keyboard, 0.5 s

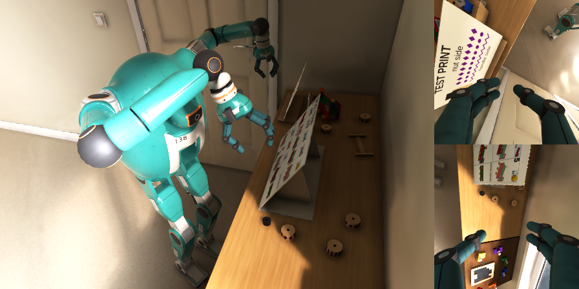R 40 507 625, 40 90 -16, 89 -43 -16, 68, tips 0 -43 145, 12 42 146, -12 41 147. L 166 676 1350, 13 99 8, -99 13 -7, 22, tips 0 20 146, 12 -19 147, -12 -19 147. Base. Camera 907, -7 62 78, 99 11 0

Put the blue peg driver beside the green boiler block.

L> a17 f4 s7 i1 e3
